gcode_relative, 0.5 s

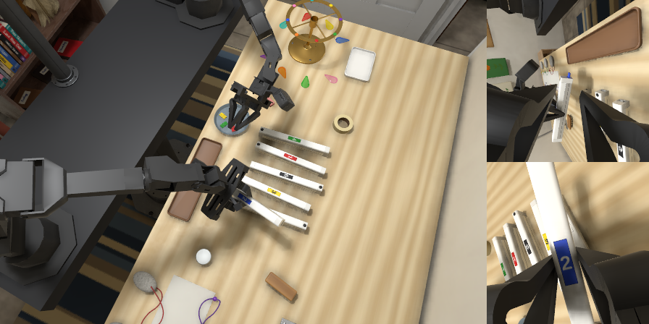R 522 -131 112, 47 23 -85, -13 -94 -32, 20. L 416 23 162, -12 -86 -50, 36 43 -83, 28. Camera 619 -329 930, -17 33 -93, 90 44 -1

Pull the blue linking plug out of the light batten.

T1 G91 G1 X-32.8 Y36.8 Z25.8 A11.3 B-7.4 C-4.3 S10.4
T2 G91 G1 X-1.9 Y-14.2 Z-8.3 A0.0 B-0.4 C0.2 S28.0
